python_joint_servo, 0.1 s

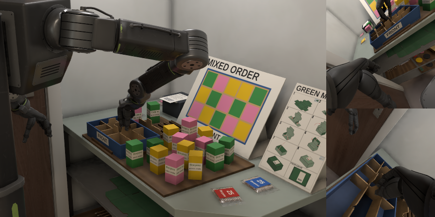R joints 77 43 -118 107 56 -21 16, 432 -82 74, 1 1 -100, 40 92 2, 0, tips 12 34 105, 19 46 105, 5 46 105, -8 36 47, -18 35 42. L joints -45 8 -9 140 0 -62 0, 240 156 53, -8 0 -100, -98 21 8, 81, tips 13 10 103, 18 -89 104, 3 -90 105, -11 -90 102, -24 -88 86. Torso joints 799. Base. Camera -823 -977 678, 81 48 -33, 51 -86 0
right.servo_j([1.345, 0.749, -2.062, 1.860, 0.972, -0.369, 0.274])
right.gripper.move(0.000)
right.move_thumb(0.012, 0.034, 0.105)
right.move_index(0.019, 0.046, 0.105)
right.move_middle(0.005, 0.046, 0.105)
right.move_ring(-0.008, 0.036, 0.047)
right.move_little(-0.018, 0.035, 0.042)
left.servo_j([-0.785, 0.147, -0.158, 2.442, 0.000, -1.077, 0.008])
left.gripper.move(0.081)
left.move_thumb(0.013, 0.010, 0.103)
left.move_index(0.018, -0.089, 0.104)
left.move_middle(0.003, -0.090, 0.105)
left.move_ring(-0.011, -0.090, 0.102)
left.move_little(-0.024, -0.088, 0.086)
torso.move(0.799)
base.move(0.000, 0.000, 0.000)

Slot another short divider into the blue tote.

right.servo_j([1.342, 0.748, -2.062, 1.858, 0.969, -0.369, 0.275])
right.gripper.move(0.003)
right.move_thumb(0.012, 0.032, 0.105)
right.move_index(0.019, 0.048, 0.105)
right.move_middle(0.005, 0.048, 0.105)
right.move_ring(-0.008, 0.035, 0.047)
left.servo_j([-0.786, 0.148, -0.158, 2.443, 0.001, -1.076, 0.009])
